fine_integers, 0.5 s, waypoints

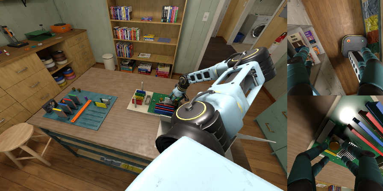R 231 -664 75, 18 -12 -98, 56 83 0, 30, tips 18 -23 131, 19 23 132, -19 23 131, -19 -22 131. L 300 357 231, 0 0 -100, 0 -100 0, 112, tips 19 66 131, 19 -66 131, -19 -66 131, -19 66 131. Base. Head -55 44. Camera 98 -68 659, 41 -59 -70, -82 -57 0
23105,-66356,7458,8513,28026,-987,2988,1815,-2300,13140,1857,2309,13150,-1857,2266,13107,-1857,-2210,13059,29952,35690,23121,-31405,3,-42,11170,1857,6610,13104,1857,-6608,13104,-1857,-6608,13104,-1857,6613,13102,0,0,0,-9582,7686

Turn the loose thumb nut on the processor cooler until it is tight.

23072,-64324,7527,-10018,27494,1184,3002,1815,-2288,13141,1857,2342,13146,-1857,2262,13121,-1857,-2159,13061,29956,35669,23123,-31405,3,-28,11170,1857,6610,13104,1857,-6608,13104,-1857,-6608,13104,-1857,6613,13102,6,5,-1,-9579,7686
